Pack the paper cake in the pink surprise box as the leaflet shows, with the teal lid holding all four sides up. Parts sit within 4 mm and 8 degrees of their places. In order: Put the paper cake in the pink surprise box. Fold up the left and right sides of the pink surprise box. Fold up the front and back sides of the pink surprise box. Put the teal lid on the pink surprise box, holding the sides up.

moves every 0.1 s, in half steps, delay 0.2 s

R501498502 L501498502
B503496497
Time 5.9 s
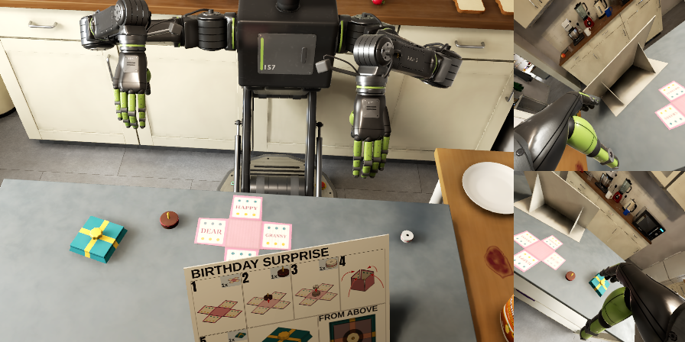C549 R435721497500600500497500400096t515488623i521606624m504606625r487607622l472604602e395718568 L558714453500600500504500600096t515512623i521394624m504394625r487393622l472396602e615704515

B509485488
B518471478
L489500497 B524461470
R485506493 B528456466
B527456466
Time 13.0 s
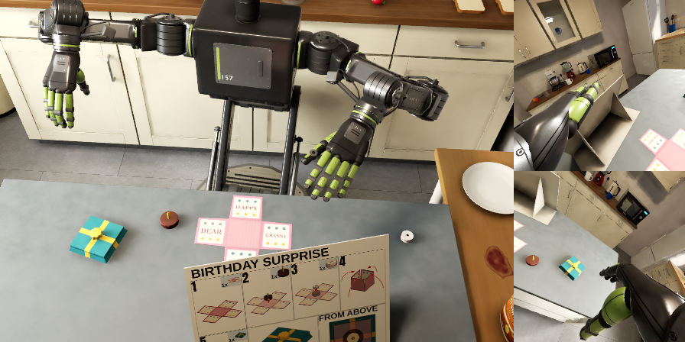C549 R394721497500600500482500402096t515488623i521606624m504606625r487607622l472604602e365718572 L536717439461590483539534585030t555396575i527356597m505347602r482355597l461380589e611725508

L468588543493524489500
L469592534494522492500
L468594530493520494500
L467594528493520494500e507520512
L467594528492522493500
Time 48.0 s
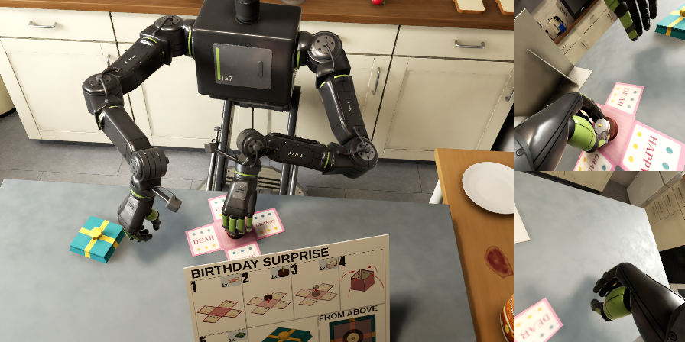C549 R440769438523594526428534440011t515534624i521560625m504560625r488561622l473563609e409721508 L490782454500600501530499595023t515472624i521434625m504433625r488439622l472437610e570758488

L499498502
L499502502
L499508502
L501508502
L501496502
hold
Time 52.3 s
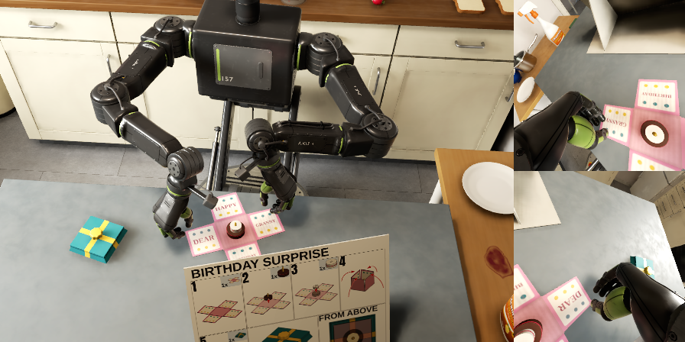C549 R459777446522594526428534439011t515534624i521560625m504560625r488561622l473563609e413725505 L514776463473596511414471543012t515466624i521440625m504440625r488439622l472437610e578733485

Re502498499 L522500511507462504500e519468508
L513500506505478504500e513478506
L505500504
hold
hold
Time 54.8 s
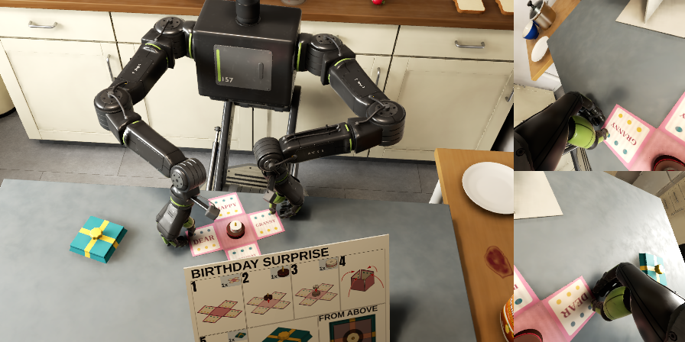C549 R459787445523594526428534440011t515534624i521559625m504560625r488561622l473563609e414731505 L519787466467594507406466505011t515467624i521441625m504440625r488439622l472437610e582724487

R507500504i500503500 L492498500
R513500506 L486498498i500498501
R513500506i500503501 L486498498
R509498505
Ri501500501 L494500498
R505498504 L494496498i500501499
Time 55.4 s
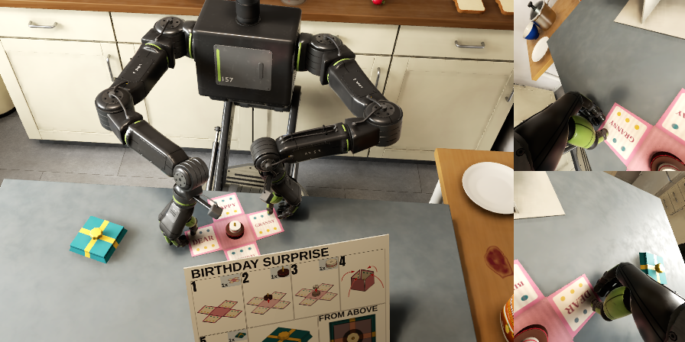C549 R461786446522594525427534440012t515534624i521562626m504560625r488561622l473563609e415731505 L517787466467594507406467505013t515467624i521438626m504440625r488439622l472437610e580724486

R505490504i501498500 L496488501
R503482503i500497499 L498482501
R501488502 L499488502i500505498
R499502504i500495498 L501502502
R496508501i500495498 L505506504i500506498
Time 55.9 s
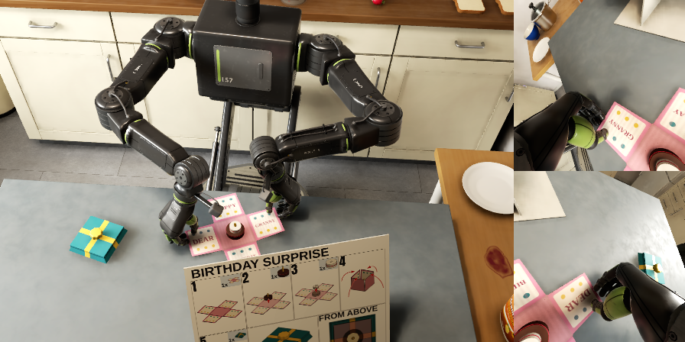C549 R461784446522594526427534440013t515534624i521564627m504560625r488561622l473563609e415730504 L517785465467594507406466505014t515467624i521436626m504440625r488439622l472437610e579723486

R494506500i500494498 L505504504
R494504500i500495499 L505504504i499505499
R496506501 L503506505
R501504502 L498504501
R505500504 L492500500i500501500
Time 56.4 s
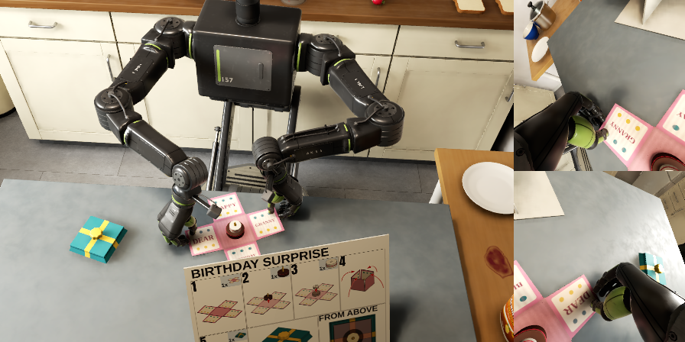C549 R460786445523594526428534440010t515534624i521559625m504560625r488561622l473563609e415730505 L518787466467594507406466505011t515467624i521441625m504440625r488439622l472437610e581724486

R507498504i500499500 L492498500
R507496504501500498500 L492496500
R507486504 L494486500499500502500
R506474502503500497500 L494472498501500504500i501504499
R508464502504498493500 L494462498500500508500
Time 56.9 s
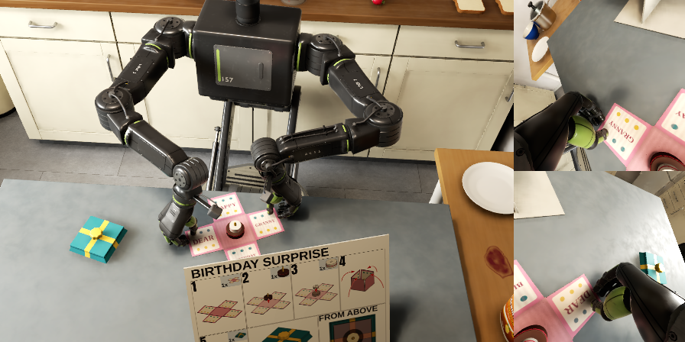C549 R461786446523594526427534440012t515534624i521562626m504560625r488561622l473563609e415731505 L518787466467594507406466505013t515467624i520438626m504440625r488439622l472437610e580724486

R509464505505498491500i499495498 L494464500499500510500
R507476506i499494498 L494476500i500506498
R505490504i500493498
L496496501i500506498
R503498503 Li500506499
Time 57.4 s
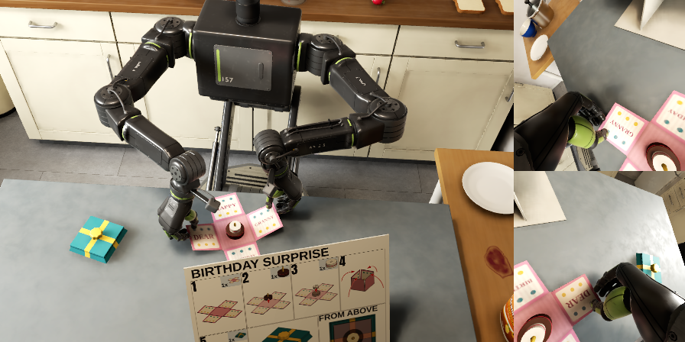C549 R462779446527592528429539441012t515534624i520562626m504560625r488561622l473563609e415728505 L517780465462592507408462505013t515467624i521438626m504440625r488439622l472437610e582722487

hold
hold
R511486505503500497500 L490486499501502504500i500506498
R519474508506500493500i500494498 L482474497500502508500
R524470509509498490500 L477468493500500513500i500507498
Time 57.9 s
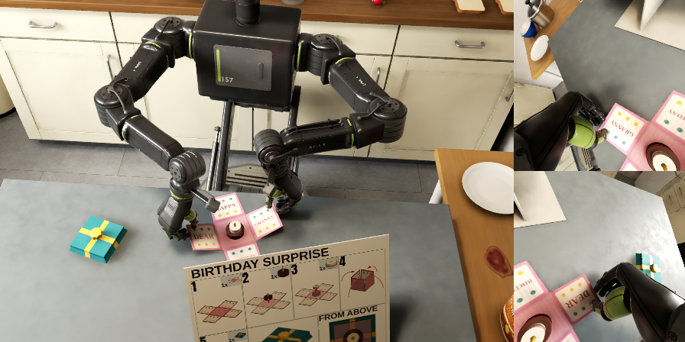C549 R462779446527592529429539441011t515534624i521561626m504560625r488561622l473563609e415728505 L517779465462592507408462505012t515467624i521439626m504440625r488439622l472437610e582722487

R524472509510498488500 L475472493500500515500
R526478510510498486500 L471476491501502517500
R529480509510500488500i500498500 L471480491501502517500i499503499
R528482511510500488500i500501501 L471482493500500515500
R530484511510500488500i500503501 L471486493500500515500i500497500
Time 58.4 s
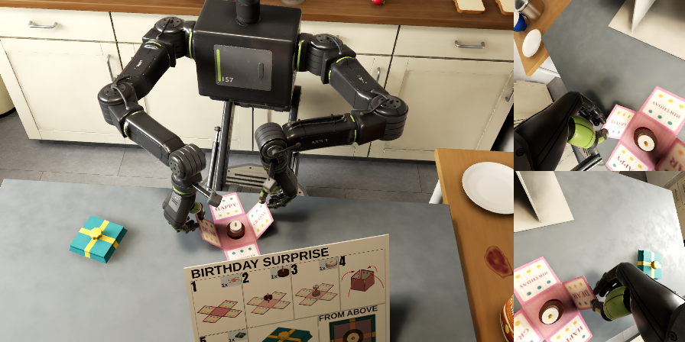C549 R468771447534587535433549444008t515534624i521554623m504560625r488561622l473563609e418725504 L511772463452587508413451505009t515467624i521446624m504440625r488439622l472437610e582720487

R530488511510500488500i500505501 L469488493502500515500i500496501
R530492511510500488500i500505501 L469492491502500515500i500495501e494498498
R530496511508500488500i500505502 L472496489500500515500i500496502e494500498
R528500511507500490500 L472500489500500513500i500497501e493510496
R526502510507500492500 L473502494500500513500
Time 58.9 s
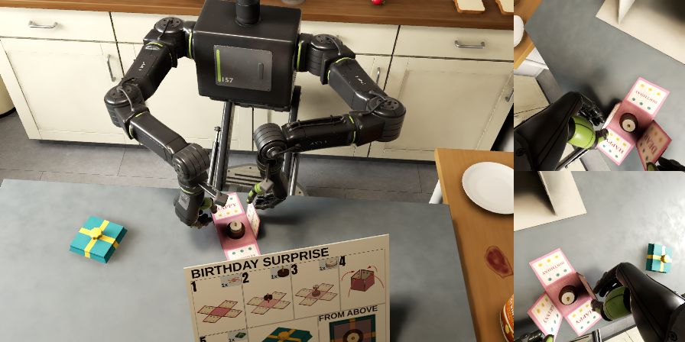C549 R476768450543579543439561449010t515534624i521559625m504560625r488561622l473563609e423725502 L503769460440580509420440504011t515467624i521442624m504440625r488439622l472437610e580720486

R523504507507500492500 L475504494501500511500
R519506508506500493500i500499499 L481506494500500506500
R509502505 L488502498499500504500
R491494502497500503500 L507494506499500496500
R474486496491500510500 L524484511498500487500
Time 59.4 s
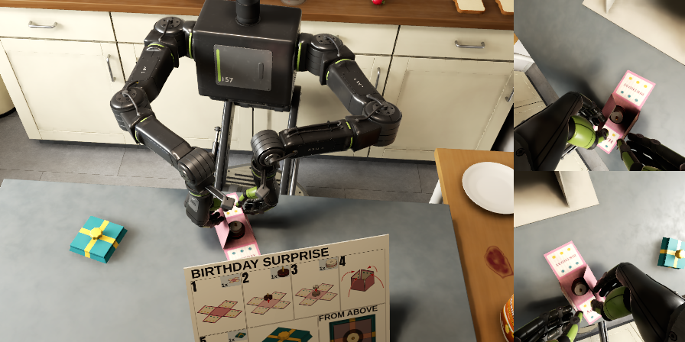C549 R483769452548573547443568453011t515534624i521561625m504560625r488561622l473563609e426727501 L496770458434574509426433504012t515467624i521440625m504440625r488439622l472437610e578723485

R461486492488500513500 L535486517497500482500
R456494493487500515500 L540494518499500481500
R457500491488500513500 L538500518499500483500
R461502492490500512500 L535502517499500483500
R466498494490500512500 L531498514500500485500e508480507
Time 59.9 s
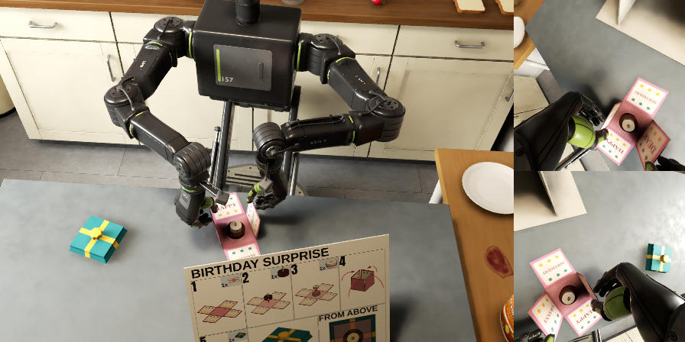C549 R474768449541582541437557448011t515534624i521560625m504560625r488561622l473563609e423725502 L505769461443582508418443504012t515467624i521440625m504440625r488439622l472437610e580720486

R468492495490500512500 L529492513500500485500e508470509
R459478492491500510500 L537478517498500485500e512458514
R449466489493500510500 L544466521500500487500e519450520
R464474493 L531472516500500492500e512466514
R488490498 L513490506e503486505
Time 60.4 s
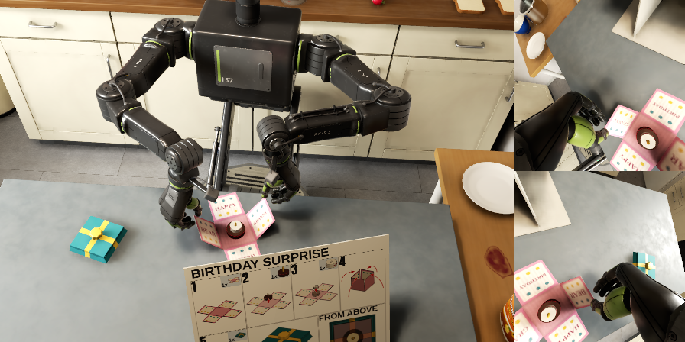C549 R464766446532589533432546444011t515534624i521560625m504560625r488561622l473563609e418722504 L515767464455589507411454505012t515467624i521440625m504440625r488439622l472437610e583714489

Le498498499
L498498499
hold
hold
L499496504
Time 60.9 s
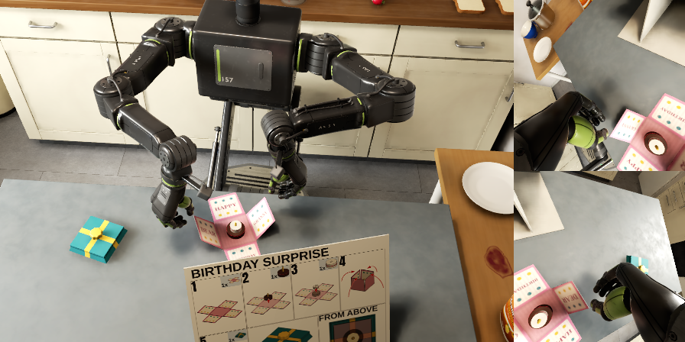C549 R461764445531589533431544443011t515534624i521560625m504560625r488561622l473563609e417720505 L518765465457590508410456505012t515467624i521440625m504440625r488439622l472437610e585709491

R498498506 L499496504
hold
hold
hold
R490486512494510505500 L505486491499512496500e493484502
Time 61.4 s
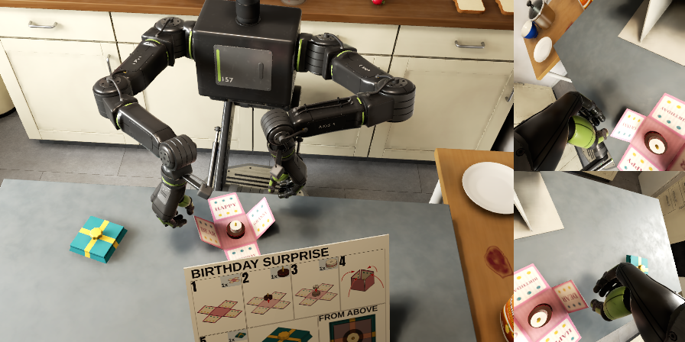C549 R461764446531589532431544443011t515534624i521560625m504560625r488561622l473563609e416720505 L518764466457590508410456505012t515467624i521440625m504440625r488439622l472437610e585709491

R482474524493520508500e478478512 L511476476498522491500e488470505
R480470540493532508500e471460519 L514470460497534491500e487476502
R484476552494542507500e472452523 L513474450497544491500e486490498
R493486558497548503500e477452522 L510484445498548493500e487500494
R499494560500550500500e483454522 L507494443499548498500e486506492
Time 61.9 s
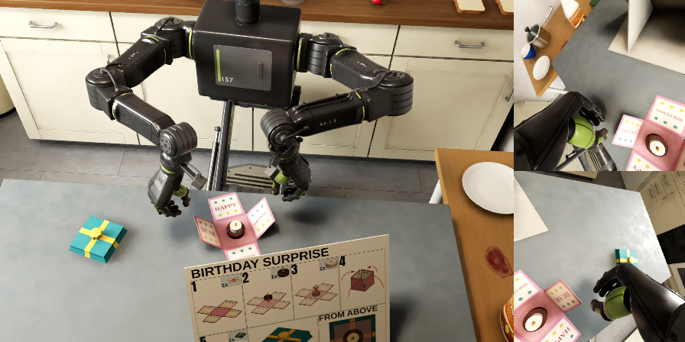C549 R457760451531592523419538455011t515534624i521560625m504560625r488561622l473563609e412716507 L520760459464592514411461523012t515467624i521440625m504440625r488439622l472437610e583705492

R506500558502550499500e488464517 L500500444500548500500
R510502557502548501500e495466515 L496502444500550500500
R517504555502548501500e503466511 L489504447498550499500
R522508553501548498500e507480504 L483510451498550499500
R531512549501548498500 L474512455498550499500
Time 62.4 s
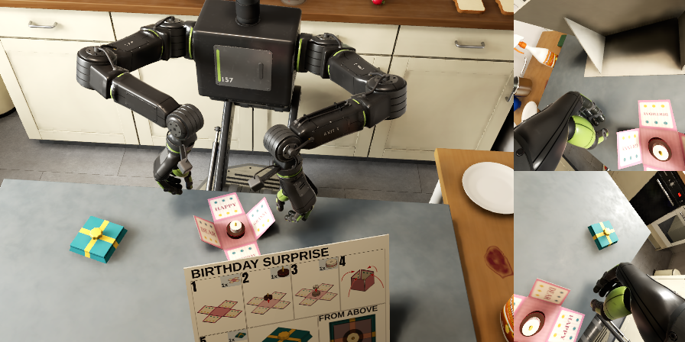C549 R459759465537593506407537494011t515534624i521560625m504560625r488561622l473563609e407704513 L521759444475592529429462560012t515467624i521440625m504440625r488439622l472437610e579706490

R537514543502548501500 L467516457500548500500
R542516540502548501500 L460518459500548500500
R544520540500550500500 L458520460498548499500
R545524539500550500500 L457524464498550501500
R546530535502548501500 L455530468498550501500
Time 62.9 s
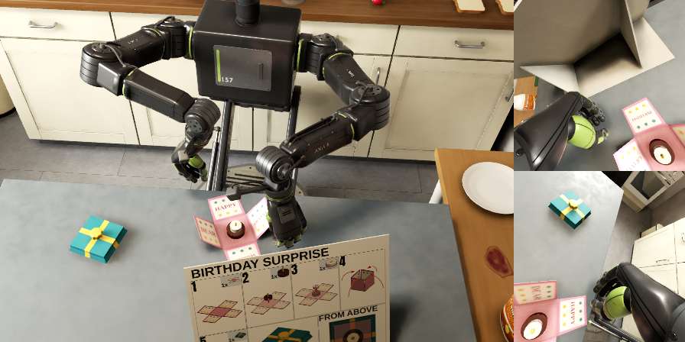C549 R468764476536593490414537535011t515534624i521560625m504560625r488561622l473563609e410702512 L514763432491592537463462585012t515467624i521440625m504440625r488439622l472437610e570710485

R545540530504544501500 L456542472496546501500
R543546523503540503500 L456548479494542500500
R533538514501532502500 L467542486496532501500
R522526511502522501500 L477528493496520501500
R510512507 L488514498498510499500
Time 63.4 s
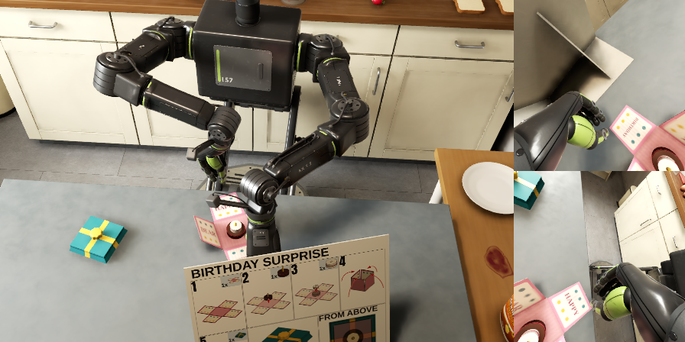C549 R480774483527594478435535567011t515534624i521560625m504560625r488561622l473563609e419705508 L503773423506593535501465594012t515467624i521440625m504440625r488439622l472437610e559718482

L496502501498504499500
hold
hold
hold
hold
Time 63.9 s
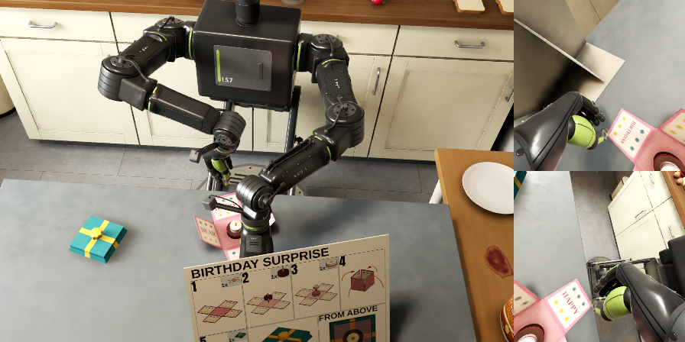C549 R482777484526594477440534572011t515534624i521560625m504560625r488561622l473563609e421707506 L502776422508594533507466594012t515467624i521440625m504440625r488439622l472437610e556720481

hold
R498500499
hold
R499498502
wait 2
R502516501 L502516507500498500500
R504532499 L503532509
R506538500500502500500 L505540510499496502500
